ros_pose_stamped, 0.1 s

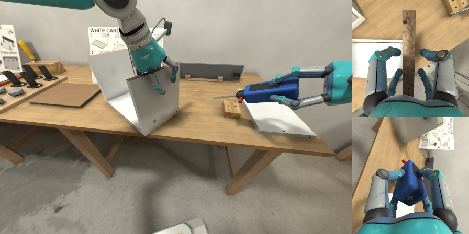R 346 -334 181, 73 49 -48, 67 -67 33, 34, tips 0 -24 122, 23 0 122, 0 24 122, -25 0 122. L 499 -69 164, 25 -35 -90, -24 -93 29, 55, tips 0 34 123, 34 0 123, 0 -34 123, -34 0 123. Base. Head -15 42. Camera 157 -22 328, 72 -19 -67, -26 -97 0
right_pose: {position: {x: 0.3457, y: -0.3338, z: 0.1809}, orientation: {x: -0.759, y: -0.404, z: -0.507, w: 0.053}}
right_gripper: {position: 0.0344}
right_thumb: {thumb_x: 0.0000, thumb_y: -0.0238, thumb_z: 0.1216}
right_index: {index_x: 0.0226, index_y: 0.0000, index_z: 0.1223}
right_middle: {middle_x: 0.0000, middle_y: 0.0239, middle_z: 0.1218}
right_ring: {ring_x: -0.0253, ring_y: 0.0000, ring_z: 0.1217}
left_pose: {position: {x: 0.4987, y: -0.0687, z: 0.1645}, orientation: {x: 0.970, y: -0.099, z: 0.145, w: 0.166}}
left_gripper: {position: 0.0553}
left_thumb: {thumb_x: 0.0000, thumb_y: 0.0343, thumb_z: 0.1227}
left_index: {index_x: 0.0342, index_y: 0.0000, index_z: 0.1233}
left_middle: {middle_x: 0.0000, middle_y: -0.0344, middle_z: 0.1229}
left_ring: {ring_x: -0.0339, ring_y: 0.0000, ring_z: 0.1233}
base: {forward: 0.0000, left: 0.0000, turn_left: 0.000}
head: {pan: -0.261, tilt: 0.733}

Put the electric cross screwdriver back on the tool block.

right_pose: {position: {x: 0.3616, y: -0.3723, z: 0.2095}, orientation: {x: -0.718, y: -0.525, z: -0.456, w: -0.019}}
right_gripper: {position: 0.0199}
right_thumb: {thumb_x: 0.0000, thumb_y: 0.0128, thumb_z: 0.0932}
right_index: {index_x: -0.0244, index_y: 0.0030, index_z: 0.0773}
right_middle: {middle_x: -0.0020, middle_y: -0.0250, middle_z: 0.0708}
right_ring: {ring_x: 0.0237, ring_y: 0.0020, ring_z: 0.0727}
left_pose: {position: {x: 0.4959, y: -0.0631, z: 0.1830}, orientation: {x: 0.970, y: -0.099, z: 0.145, w: 0.166}}
left_gripper: {position: 0.0552}
left_thumb: {thumb_x: 0.0000, thumb_y: 0.0351, thumb_z: 0.1224}
left_index: {index_x: 0.0345, index_y: 0.0000, index_z: 0.1233}
left_middle: {middle_x: 0.0000, middle_y: -0.0346, middle_z: 0.1229}
left_ring: {ring_x: -0.0350, ring_y: 0.0000, ring_z: 0.1228}
head: {pan: -0.259, tilt: 0.733}
